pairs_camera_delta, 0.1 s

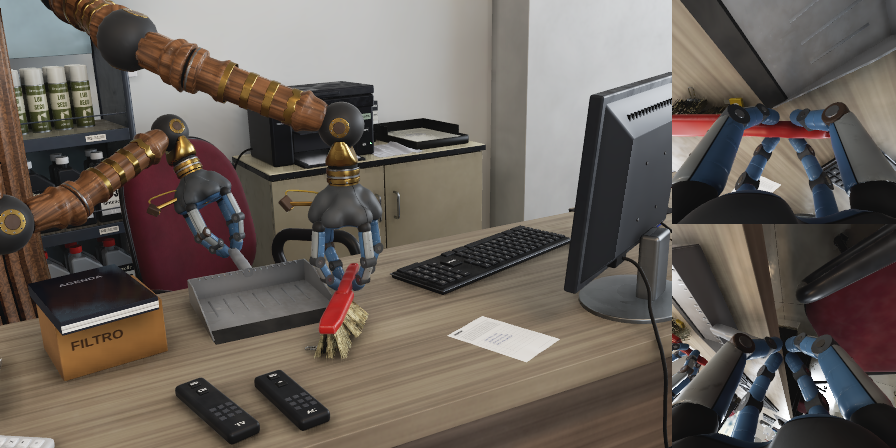R -235 51 1554, 46 89 1, 39 -21 90, 14, tips 0 -17 179, 16 0 179, 0 17 179, -17 0 179. L 23 101 1305, 5 97 24, -56 -17 81, 30, tips 0 25 177, 24 1 177, -1 -24 177, -24 0 177. Camera 523, -5 -96 -28

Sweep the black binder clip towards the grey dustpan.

R: position x=+0 y=+0 z=+0 grip=+1 thumb thumb_x=+0 thumb_y=+0 thumb_z=+0 index index_x=+0 index_y=+0 index_z=+0 middle middle_x=+0 middle_y=+0 middle_z=+0 ring ring_x=+0 ring_y=+0 ring_z=+0 | L: position x=+0 y=+1 z=+0 rotation rx=+0.1 ry=+0.9 rz=+0.4 grip=-15 thumb thumb_x=-2 thumb_y=-15 thumb_z=-8 index index_x=-20 index_y=-12 index_z=-12 middle middle_x=+12 middle_y=+20 middle_z=-11 ring ring_x=+17 ring_y=+11 ring_z=-9
